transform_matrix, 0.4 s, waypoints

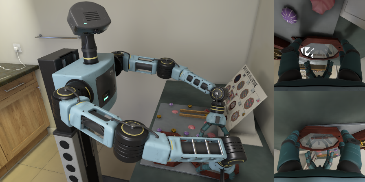R 602 -132 43, -6 48 -88, -100 0 7, 107, tips 17 -60 134, 19 63 132, -19 66 131, -19 -66 131. L 604 28 46, -4 -42 -90, 100 0 -4, 101, tips 18 63 132, 19 -54 135, -19 -66 131, -19 66 131. Base. Camera 479 -728 662, -26 86 -44, 96 27 -4
right matrix: -0.033 -0.998 -0.062 0.602 -0.879 0.000 0.477 -0.132 -0.475 0.070 -0.877 0.043; gripper: 0.107; thumb: 0.017 -0.060 0.134; index: 0.019 0.063 0.132; middle: -0.019 0.066 0.131; ring: -0.019 -0.066 0.131
left matrix: -0.017 0.999 -0.039 0.604 0.905 -0.001 -0.424 0.028 -0.424 -0.043 -0.905 0.046; gripper: 0.101; thumb: 0.018 0.063 0.132; index: 0.019 -0.054 0.135; middle: -0.019 -0.066 0.131; ring: -0.019 0.066 0.131
base: 0.000 0.000 0.000

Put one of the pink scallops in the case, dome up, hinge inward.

right matrix: -0.033 -0.997 -0.063 0.602 -0.879 -0.001 0.478 -0.134 -0.476 0.071 -0.876 0.060; gripper: 0.112; thumb: 0.019 -0.066 0.131; index: 0.019 0.065 0.132
left matrix: -0.017 0.999 -0.040 0.603 0.905 -0.002 -0.425 0.031 -0.425 -0.043 -0.904 0.062; gripper: 0.112; thumb: 0.019 0.066 0.131; index: 0.019 -0.066 0.132
